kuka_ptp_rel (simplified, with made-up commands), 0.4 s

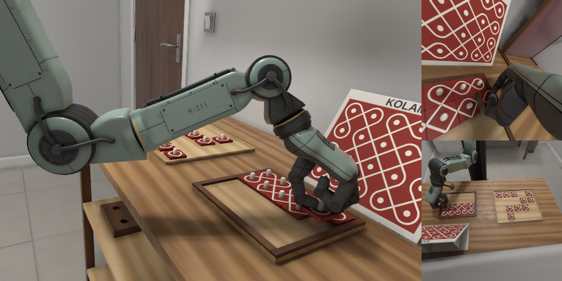R joints 37 16 100 -15 -82 23, 535 -384 44, 0 0 -100, 46 -89 0, 0, tips 23 42 128, 25 69 130, 8 54 76, -13 52 67. Torso joints 583. Base. Camera 13 -619 340, 66 68 -31, 73 -68 7

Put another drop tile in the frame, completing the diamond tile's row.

PTP_REL {A1 -2.04, A2 -1.70, A3 -1.24, A4 -4.84, A5 4.33, A6 1.07}
